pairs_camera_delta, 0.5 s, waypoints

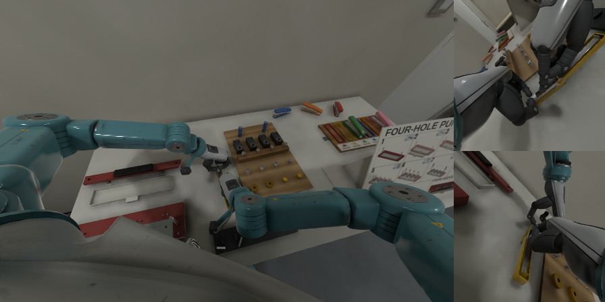R -1 145 537, -4 49 87, -28 -84 46, 0, tips 27 82 90, 22 111 122, 6 43 75. L -32 71 592, 1 63 78, -96 23 -17, 0, tips 17 -34 106, 19 -54 108, 7 -44 63. Base. Camera 533, 0 -60 -80

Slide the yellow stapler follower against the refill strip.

R: position x=+1 y=+4 z=+3 rotation rx=-1.2 ry=+0.4 rz=-0.4 thumb thumb_x=+0 thumb_y=+2 thumb_z=-3 index index_x=+1 index_y=-7 index_z=+3 middle middle_x=+0 middle_y=+0 middle_z=+0 | L: position x=+3 y=+1 z=+2 rotation rx=-0.2 ry=+0.0 rz=+0.0 grip=+1 thumb thumb_x=+1 thumb_y=-5 thumb_z=-2 index index_x=+1 index_y=+5 index_z=-3 middle middle_x=+0 middle_y=+0 middle_z=+0 | base forward=+0 left=+0 turn_left=+0.0
